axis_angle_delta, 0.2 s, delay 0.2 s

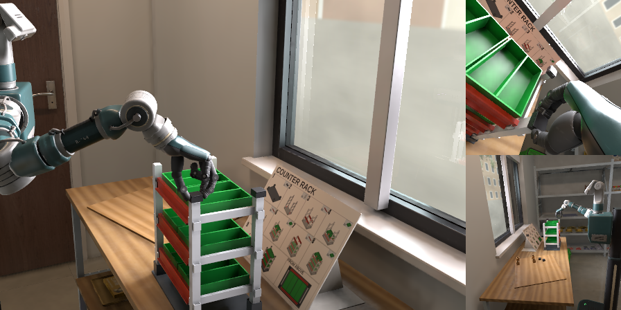R 541 -579 354, 8 -19 -98, 97 22 4, 22, tips 16 29 124, 24 65 126, 6 66 125, -10 43 56, -22 42 51. Base. Camera 394 -1628 776, 21 93 -30, 98 -21 2

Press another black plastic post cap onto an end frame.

position: 0.0 0.0 -1.0; rotation: 0.43 -0.08 0.90 0.2; gripper: 0.8; thumb: 0.2 1.5 -0.4; index: -0.1 -0.9 -0.2; middle: 0.0 -0.7 -0.2; ring: 0.0 0.0 0.0; little: 0.1 -0.1 0.1
